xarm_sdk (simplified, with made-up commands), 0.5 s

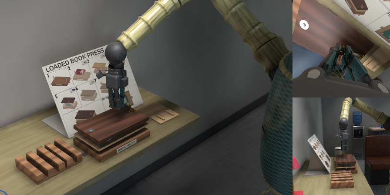R 736 -317 172, -1 0 -100, -47 -88 1, 14. Camera 629 1368 1139, -1 -87 -49, -100 -1 3
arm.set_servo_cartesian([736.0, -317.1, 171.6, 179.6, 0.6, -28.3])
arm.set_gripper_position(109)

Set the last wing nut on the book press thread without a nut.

arm.set_servo_cartesian([811.9, -235.1, 152.0, 180.1, 0.4, 4.7])
arm.set_gripper_position(0)
